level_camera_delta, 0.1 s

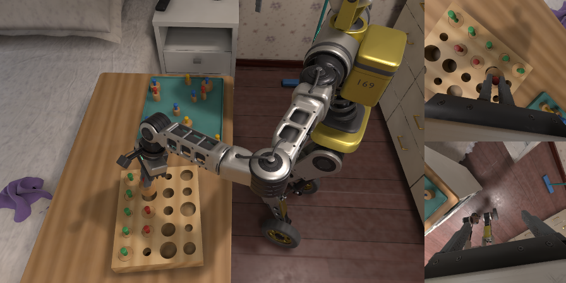R 200 673 1188, 0 100 0, 46 0 89, 110. L -195 788 448, -27 95 -15, -50 0 87, 14. Base. Camera 923, -1 80 60, 100 1 0

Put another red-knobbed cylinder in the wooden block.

R500500500 L498508495499498500486 B500500500
